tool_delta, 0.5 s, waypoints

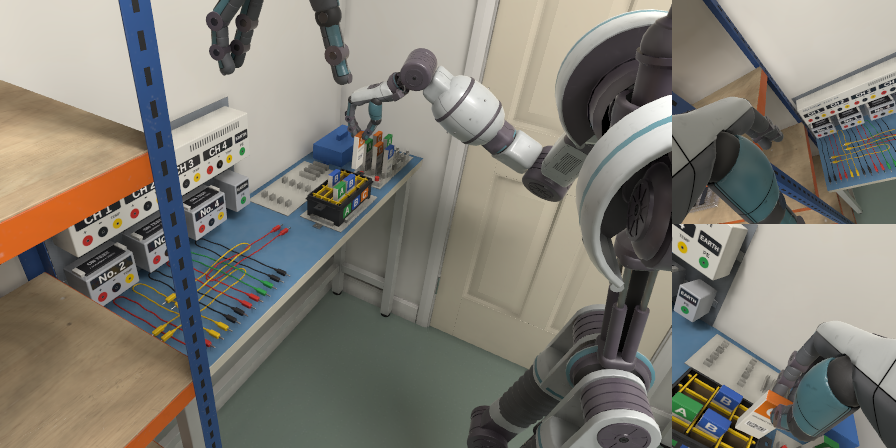R 95 613 1318, -9 99 10, -85 -13 51, 11, tips 21 41 153, 31 71 155, 6 73 154. L -53 199 617, 0 100 0, 96 0 -28, 119, tips 21 14 152, 30 -130 154, 6 -130 154. Base. Camera 1651, 2 58 81, 100 -4 0

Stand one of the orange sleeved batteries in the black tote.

R500492563503500507489t503522493i499486494m501494498 L500500500t500500500m500500500 B500500500
